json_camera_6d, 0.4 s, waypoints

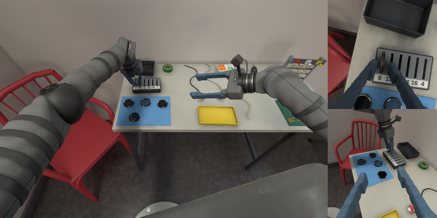R 130 -88 609, -79 -4 61, 33 -87 38, 70. L -152 -152 851, -1 30 95, 100 -5 3, 26. Camera 637, 0 -61 -79
{"right": {"position": [0.130, -0.088, 0.609], "rotation": [-0.515, -0.499, -0.697, 0.329, -0.866, 0.376], "gripper": 0.070}, "left": {"position": [-0.152, -0.152, 0.851], "rotation": [-0.054, -0.952, 0.302, 0.999, -0.048, 0.026], "gripper": 0.026}}

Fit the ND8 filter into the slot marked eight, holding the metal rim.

{"right": {"position": [0.130, -0.088, 0.609], "rotation": [-0.515, -0.499, -0.697, 0.329, -0.866, 0.376], "gripper": 0.070}, "left": {"position": [-0.152, -0.154, 0.845], "rotation": [-0.053, -0.952, 0.301, 0.999, -0.047, 0.027], "gripper": 0.026}}
